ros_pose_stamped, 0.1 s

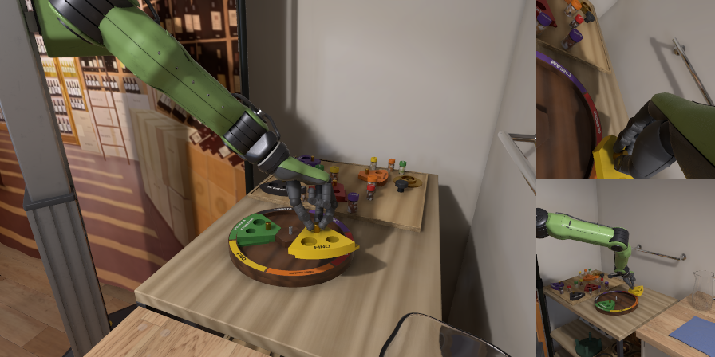R 330 -627 114, -2 -37 -93, 96 -27 8, 4, tips 14 36 124, 24 53 126, 7 57 125, -10 43 56. Base. Camera -41 -1064 444, 48 79 -38, 85 -53 -2
pose: {position: {x: 0.3298, y: -0.6266, z: 0.1144}, orientation: {x: 0.787, y: 0.587, z: -0.122, w: 0.144}}
gripper: {position: 0.0039}
thumb: {thumb_x: 0.0145, thumb_y: 0.0360, thumb_z: 0.1244}
index: {index_x: 0.0239, index_y: 0.0531, index_z: 0.1261}
middle: {middle_x: 0.0067, middle_y: 0.0568, middle_z: 0.1255}
ring: {ring_x: -0.0100, ring_y: 0.0431, ring_z: 0.0556}
base: {forward: 0.0000, left: 0.0000, turn_left: 0.000}

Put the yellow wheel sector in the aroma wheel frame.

pose: {position: {x: 0.3220, y: -0.6042, z: 0.1062}, orientation: {x: 0.832, y: 0.521, z: -0.126, w: 0.145}}
gripper: {position: 0.0000}
thumb: {thumb_x: 0.0157, thumb_y: 0.0491, thumb_z: 0.1203}
index: {index_x: 0.0224, index_y: 0.0466, index_z: 0.1238}
middle: {middle_x: 0.0062, middle_y: 0.0496, middle_z: 0.1223}
ring: {ring_x: -0.0100, ring_y: 0.0432, ring_z: 0.0557}
